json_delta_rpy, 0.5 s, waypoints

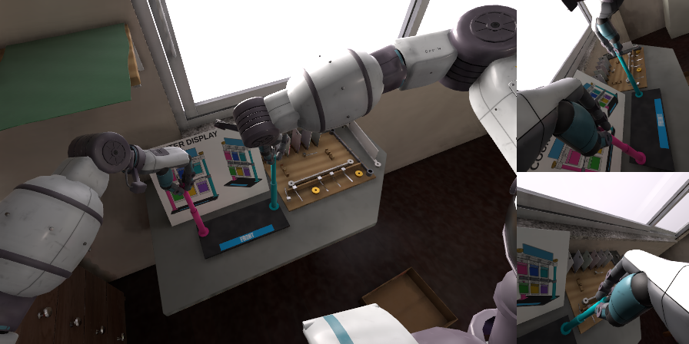R 654 156 290, -1 0 -100, 77 -64 0, 4, tips 20 46 153, 30 71 155, 5 70 154. L 605 426 291, 0 0 -100, -65 76 -1, 3, tips 23 -44 153, 30 -65 154, 6 -69 154. Base. Camera 132 279 865, 63 -9 -77, -21 -98 -5

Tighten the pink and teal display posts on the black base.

{"right": {"position": {"x": -0.8, "y": -0.5, "z": -0.1}, "rotation": {"roll": -0.4, "pitch": 0.0, "yaw": 0.3}, "thumb": {"thumb_x": -0.3, "thumb_y": -1.2, "thumb_z": 0.3}, "index": {"index_x": 0.1, "index_y": 1.2, "index_z": -0.1}, "middle": {"middle_x": -0.5, "middle_y": 0.2, "middle_z": 0.3}}, "left": {"position": {"x": 1.4, "y": 1.9, "z": -0.1}, "rotation": {"roll": -0.1, "pitch": 0.1, "yaw": 0.4}, "grip": 0.04, "thumb": {"thumb_x": 0.0, "thumb_y": 1.0, "thumb_z": 0.0}, "index": {"index_x": 0.0, "index_y": -1.1, "index_z": 0.0}, "middle": {"middle_x": 0.0, "middle_y": -1.0, "middle_z": 0.0}}, "base": {"forward": -0.1, "left": 0.0, "turn_left": 0.0}}
